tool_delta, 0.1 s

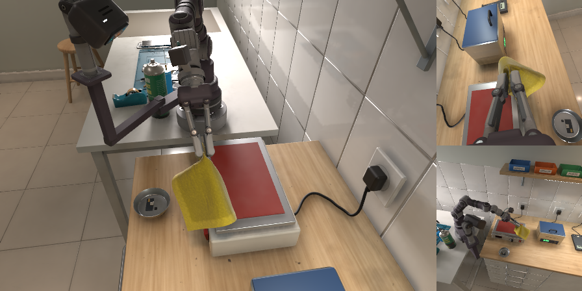R -22 301 348, 18 58 -79, -97 -1 -23, 4. Camera 526, 0 65 76, 100 0 0

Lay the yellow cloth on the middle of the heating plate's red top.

R508433494513494491496
